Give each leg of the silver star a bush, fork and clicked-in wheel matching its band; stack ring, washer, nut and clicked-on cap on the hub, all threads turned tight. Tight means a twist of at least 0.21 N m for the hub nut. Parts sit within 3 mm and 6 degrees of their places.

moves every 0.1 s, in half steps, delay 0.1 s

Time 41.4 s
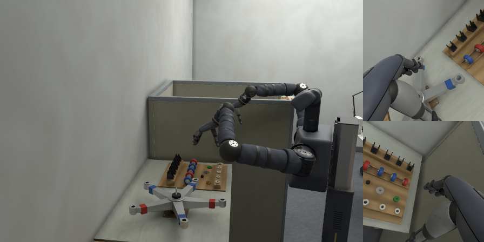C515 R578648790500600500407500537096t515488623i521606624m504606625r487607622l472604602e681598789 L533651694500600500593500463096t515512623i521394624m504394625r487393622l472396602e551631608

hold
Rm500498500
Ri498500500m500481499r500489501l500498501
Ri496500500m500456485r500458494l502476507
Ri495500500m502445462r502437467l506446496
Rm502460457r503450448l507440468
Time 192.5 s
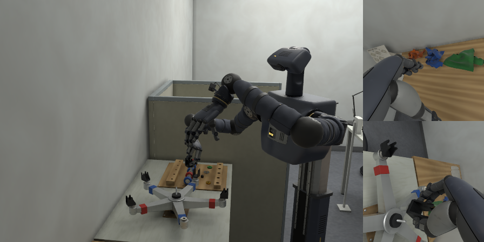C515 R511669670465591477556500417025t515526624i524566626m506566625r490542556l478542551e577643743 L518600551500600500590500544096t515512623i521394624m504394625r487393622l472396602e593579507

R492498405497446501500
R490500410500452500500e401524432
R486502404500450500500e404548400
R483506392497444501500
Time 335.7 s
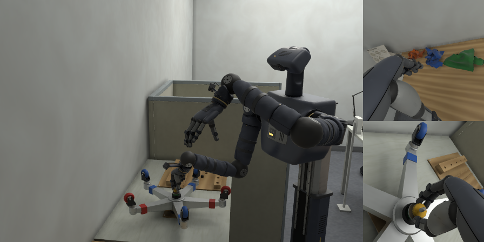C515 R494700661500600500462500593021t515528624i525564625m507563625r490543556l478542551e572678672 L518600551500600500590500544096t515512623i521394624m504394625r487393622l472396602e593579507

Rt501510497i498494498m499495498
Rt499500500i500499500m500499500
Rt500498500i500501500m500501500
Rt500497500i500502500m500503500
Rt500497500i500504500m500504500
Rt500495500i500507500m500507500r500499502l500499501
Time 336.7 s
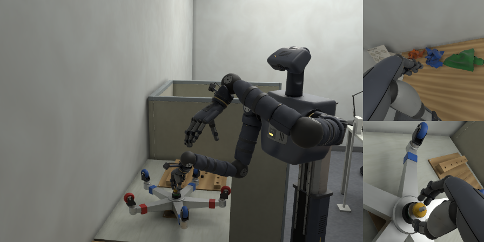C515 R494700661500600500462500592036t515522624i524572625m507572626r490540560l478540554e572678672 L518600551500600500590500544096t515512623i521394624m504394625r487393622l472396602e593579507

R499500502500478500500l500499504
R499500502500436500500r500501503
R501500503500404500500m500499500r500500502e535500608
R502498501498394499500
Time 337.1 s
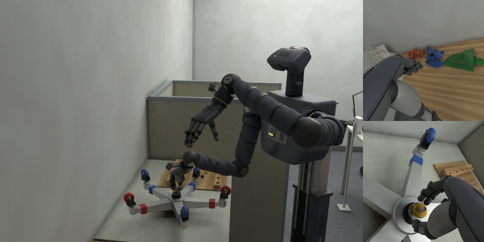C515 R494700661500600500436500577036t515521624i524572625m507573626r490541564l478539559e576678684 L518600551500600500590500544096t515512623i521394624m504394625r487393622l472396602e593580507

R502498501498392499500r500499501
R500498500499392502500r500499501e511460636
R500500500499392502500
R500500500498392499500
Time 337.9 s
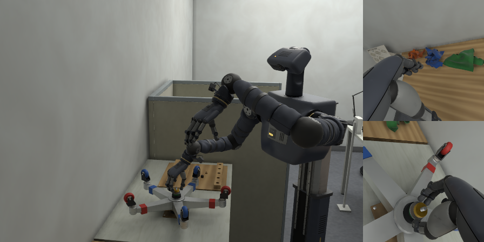C515 R494700661500600501418501443035t515521624i524572625m507572626r490540566l478539559e571656730 L518600551500600500590500544096t515512623i521394624m504394625r487393622l472396602e593580507

R497498501498402499500e425426526
R496498500496402498500
R495498502498402499500
R497498501498398499500
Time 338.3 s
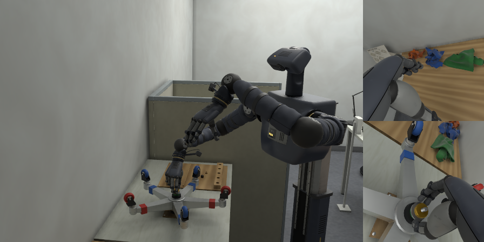C515 R494700661500600501485501401035t515521624i524572625m507572626r490540566l478539559e553642734 L518600551500600500590500544096t515512623i521394624m504394625r487393622l472396602e593580507

R500498500498394499500
R498498499498392499500
R499500497500392500500
R498500499500392500500
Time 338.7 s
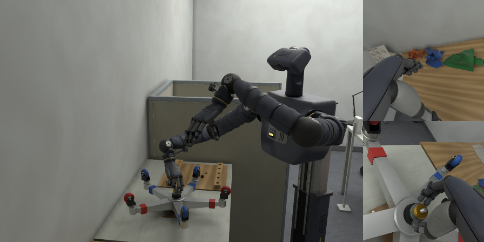C515 R494700661500600499558499418035t515521624i524572625m507572626r490540566l478539559e539644720 L518600551500600500590500544096t515512623i521394624m504394625r487393622l472396602e593580507

R500500500502402501500t500504501i500495500m500494500
R500498500502440501500
Rt500505500i500494500m500494500
Rt500506500i500494500m500494500
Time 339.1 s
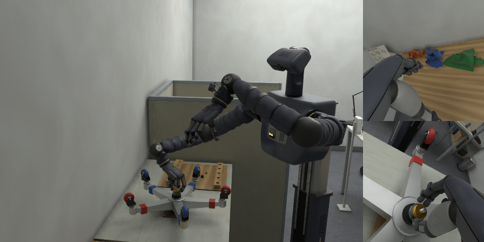C515 R493700661500600499592500461029t515524625i524568626m507567626r490540566l478539559e532643711 L518600551500600500590500544096t515512623i521394624m504394625r487393622l472396602e593580507

Rt500502500i500494500m500494500
Ri500494499m500499499
Rt501508498i499497499m499496498
Rt502517496i499495498m499493497r500500498l501501498
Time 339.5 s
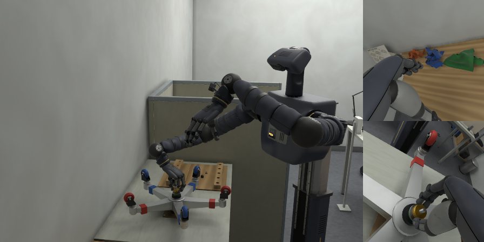C515 R494699661500600500592500461024t514525625i524563626m507564626r490540566l478539559e532643711 L518600551500600500590500544096t515512623i521394624m504394625r487393622l472396602e593580507

Rt502521494i498492497m499490496r500500497
Rt502516496i499493498m500492497r500500497l501501497
R500500500500510500500r500500497
R500500500500548500500r500500497l501500498
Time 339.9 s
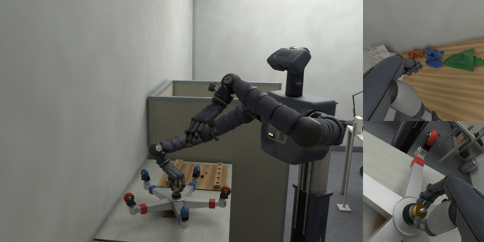C515 R493700661500600500592500461022t514527625i524564625m506564626r490540563l479540556e532644711 L518600551500600500590500544096t515512623i521394624m504394625r487393622l472396602e593580507

R501502503500586500500r500500497l500500498
R501502503500604500500t502516496i498492498r500500497l500500498
R501500503500606500500t503518494i498491497m499491496l500500498
R501500503500608500500t504520494i498490497m499489496r500501497l500501498
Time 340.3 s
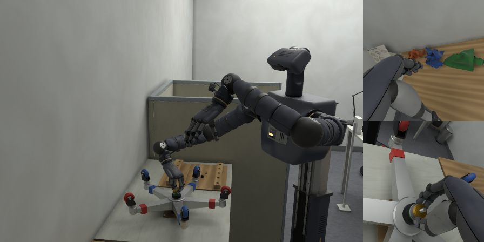C515 R493700661500600500553500415021t514527625i524564626m507564626r490540559l479540554e544644724 L518600551500600500590500544096t515512623i521394624m504394625r487393622l472396602e593580507

R501502503500608500500t504521494l500501498
R501500503500606500500t504520494
R504500502499602502500r500501499l500501499e568502539
R504500502499600502500e581546505
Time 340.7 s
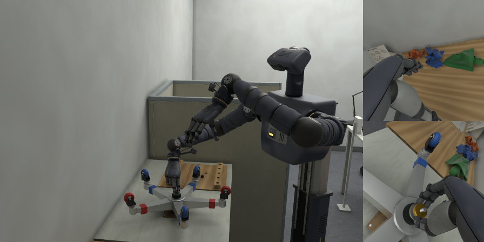C515 R493700661501600500479501402021t514528624i524564626m506564626r490541557l478541552e557642736 L518600551500600500590500544096t515512623i521394624m504394625r487393622l472396602e593580507

R504500502500600500500e581570479
R502502501500602500500i498488496r499502499
R502502501502606501500
R504502502503608499500e560598400
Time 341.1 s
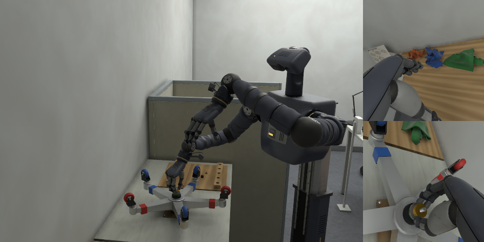C515 R493700661500600499425500434021t514528624i524564626m506564626r490542556l478542551e569653732 L518600551500600500590500544096t515512623i521394624m504394625r487393622l472396602e593580507

R502502501503608499500
R502500501503610499500
R503500499503610499500
R503502499503608499500
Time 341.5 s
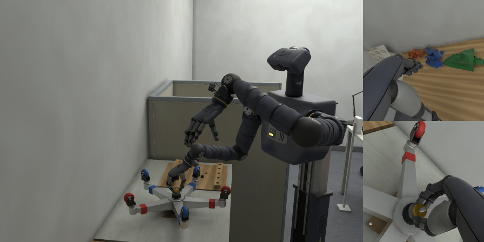C515 R493700661500600499401500516021t516528624i524564626m506563626r489543556l478542551e580675702 L518600551500600500590500544096t515512623i521394624m504394625r487393622l472396602e593580507

R503502499501608498500t501520494e472524382
R503500499501608498500
R503500499503606499500e455502390
R503500499503572499500t500515496i498491497m500493497
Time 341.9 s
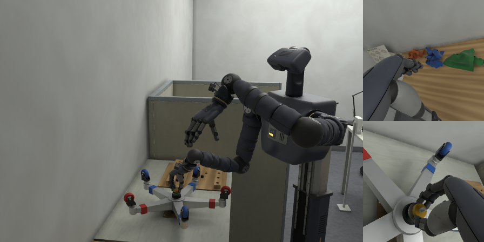C515 R493700661499600499434501575021t516528624i524564625m506563626r489543556l478542551e576678683 L518600551500600500590500544096t515512623i521394624m504394625r487393622l472396602e593579507

R503500499501530498500t500514496
R503500499t500516495i498490497
Rt500518495i498489497m500491496
Rt500516495i499490497
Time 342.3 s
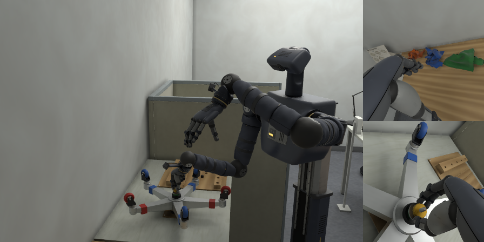C515 R493700661500600500462500593021t515528624i524564625m506563626r489543556l478542551e571678673 L518600551500600500590500544096t515512623i521394624m504394625r487393622l472396602e593580507

Rt500507499i499496499m500497499
Rt500499500i500501500m500501500
Rt500498500i500502500m500502500
Rt500497500i500503500m500503500
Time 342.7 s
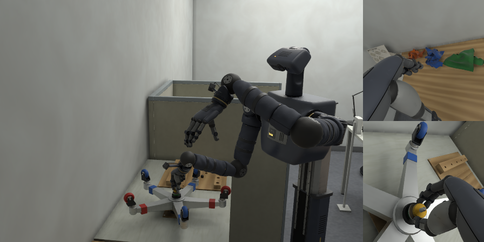C515 R494700661500600500462500593023t515527625i524565626m506564626r489543556l478542551e571678673 L518600551500600500590500544096t515512623i521394624m504394625r487393622l472396602e593580507

Rt500496500i500503500m500504500
Rt500495500i499506500m500507500r500498504l501498502
Rt500497500i500504500m500505500r500499503l501498503
Rr500498507l501498505
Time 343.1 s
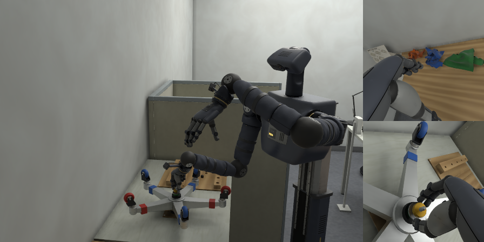C515 R494700661500600500462500592032t515523625i524570626m506569626r490543557l478541551e571678673 L518600551500600500590500544096t515512623i521394624m504394625r487393622l472396602e593580507

Rr500500504l500500504
R500500500500498500500r500500504l500500503
R499500502500466500500r500500502l500500502
R499500502500424500500r500500502
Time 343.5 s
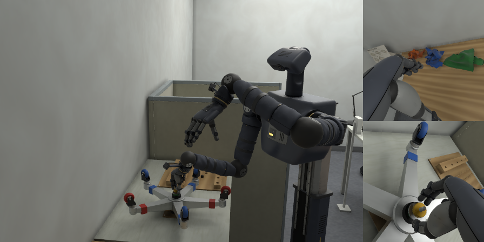C515 R494700661500600500459500591036t515521625i524572626m506572626r490541563l478540557e572678676 L518600551500600500590500544096t515512623i521394624m504394625r487393622l472396602e593580507

R501500503500398500500l501500502e536494617
R502498501500392500500r500500501
R502498501499392502500r500499501
R500500500497392501500
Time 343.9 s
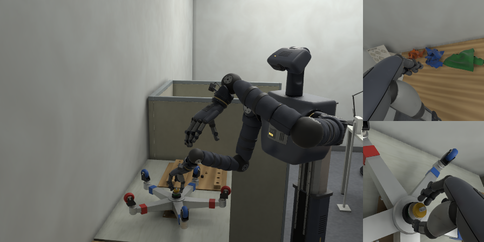C515 R494700661501600501414500550036t515521625i524572626m506572626r490541565l479539559e577676694 L518600551500600500590500544096t515512623i521394624m504394625r487393622l472396602e593579507

R500500500498392499500r500499501e492436636
R500498500498392499500
R499498502497392501500
R499498502497392501500
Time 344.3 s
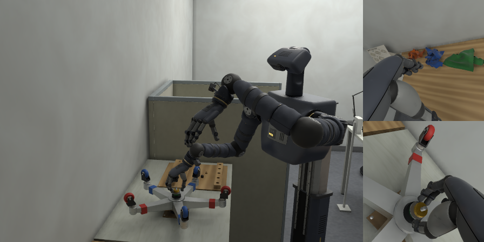C515 R494700661501600501403501474036t515521625i524572626m506572626r490540566l479539559e576664721 L518600551500600500590500544096t515512623i521394624m504394625r487393622l472396602e593580507

R499498502497396501500
R497496501497404501500e429418541
R496498500498404499500e425430517
R496498500498402499500e424452494
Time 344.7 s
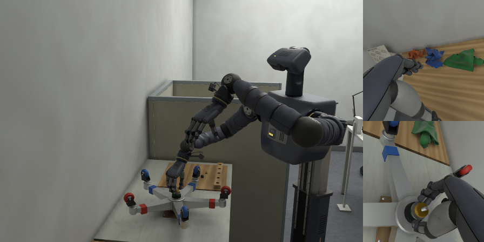C515 R494700661500600501447501415036t515521625i524572626m506572626r490540566l479539559e562644737 L518600551500600500590500544096t515512623i521394624m504394625r487393622l472396602e593580507

R494498504498400499500
R497498501498396499500
R498498499498392499500
R499498497498392499500
